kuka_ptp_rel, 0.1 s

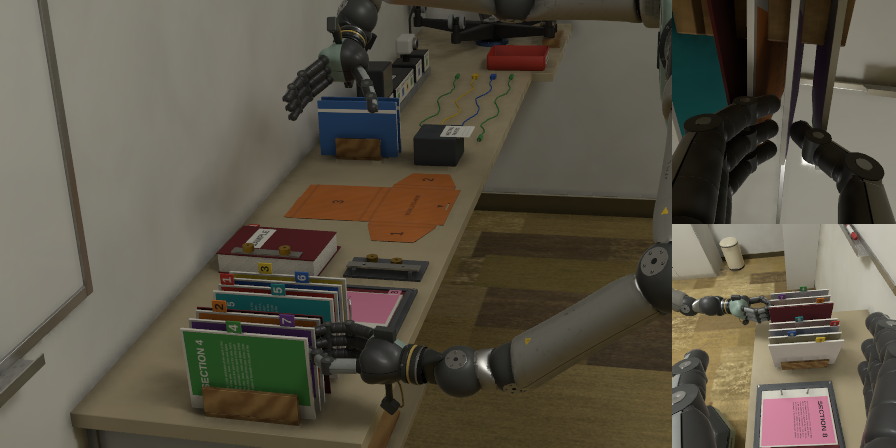R joints 86 16 -68 55 -63 32 137, 689 79 410, 1 88 -48, 100 -1 -1, 126, tips 0 -75 145, 23 74 147, 0 74 147, -23 74 147. L joints 3 53 -40 79 33 15 -32, 634 433 120, 99 -16 0, 16 99 1, 9, tips 0 14 145, 23 -12 147, 0 -12 146, -23 -12 147. Torso joints 796. Base. Camera 157 1902 956, 26 -89 -38, -96 -26 -6

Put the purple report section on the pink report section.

R: PTP_REL {A1 0.02, A2 -0.03, A3 -0.04, A4 -0.10, A5 0.00, A6 0.06, A7 -0.04}
L: GRIP(9.6)
